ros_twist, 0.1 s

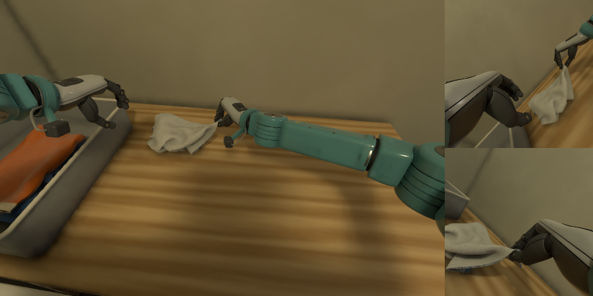R 676 68 111, 38 43 -81, 77 34 54, 0, tips 16 38 125, 22 51 126, 5 50 126. L 535 293 222, 36 -9 -93, -90 21 -37, 40, tips 15 -19 124, 21 -74 125, 4 -75 125. Base. Head 6 46. Camera 185 8 495, 69 7 -72, 10 -99 0

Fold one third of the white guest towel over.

right_twist: {linear: {x: -0.046, y: -0.039, z: 0.117}, angular: {x: -0.23, y: -0.09, z: -0.18}}
right_gripper: {position: 0.000}
right_thumb: {thumb_x: 0.000, thumb_y: 0.000, thumb_z: 0.000}
right_index: {index_x: 0.000, index_y: 0.000, index_z: 0.000}
right_middle: {middle_x: 0.000, middle_y: 0.000, middle_z: 0.000}
left_twist: {linear: {x: 0.000, y: 0.000, z: 0.000}, angular: {x: 0.00, y: 0.00, z: 0.00}}
left_gripper: {position: 0.040}
left_thumb: {thumb_x: 0.000, thumb_y: 0.000, thumb_z: 0.000}
left_index: {index_x: 0.000, index_y: 0.000, index_z: 0.000}
left_middle: {middle_x: 0.000, middle_y: 0.000, middle_z: 0.000}
cmd_vel: {linear: {x: 0.000, y: 0.000}, angular: {z: 0.00}}
head: {pan: 0.00, tilt: 0.00}
